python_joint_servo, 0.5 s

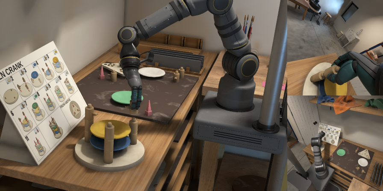R joints -40 22 -10 99 46 65 -109, 354 303 1019, 0 0 -100, -45 89 0, 21, tips 12 23 104, 18 56 105, 3 56 105. Torso joints 589. Base. Camera -5 1542 1589, 24 -89 -39, -96 -28 6
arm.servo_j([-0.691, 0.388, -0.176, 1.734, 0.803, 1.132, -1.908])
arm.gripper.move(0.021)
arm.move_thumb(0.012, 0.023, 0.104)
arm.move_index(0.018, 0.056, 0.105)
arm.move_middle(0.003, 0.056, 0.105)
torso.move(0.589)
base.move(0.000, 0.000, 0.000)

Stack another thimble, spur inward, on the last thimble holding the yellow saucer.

arm.servo_j([-0.663, 0.422, -0.155, 1.788, 0.862, 1.075, -2.005])
arm.gripper.move(0.007)
arm.move_thumb(0.014, 0.037, 0.100)
arm.move_index(0.017, 0.045, 0.102)
arm.move_middle(0.003, 0.052, 0.103)
